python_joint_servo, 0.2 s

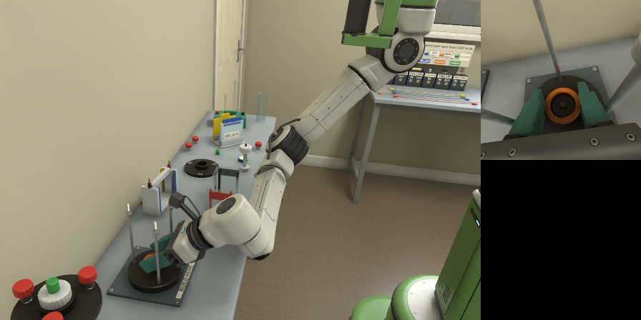R joints -23 44 -79 71 -11 -83 -87, 786 484 56, 80 8 -60, 10 -100 0, 48. Torso joints 547. Base. Camera 474 1025 619, 20 -86 -46, -97 -26 5
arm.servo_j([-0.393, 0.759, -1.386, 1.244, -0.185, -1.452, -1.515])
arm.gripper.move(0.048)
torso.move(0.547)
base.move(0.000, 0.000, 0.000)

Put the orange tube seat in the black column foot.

arm.servo_j([-0.396, 0.757, -1.388, 1.232, -0.187, -1.442, -1.508])
arm.gripper.move(0.041)
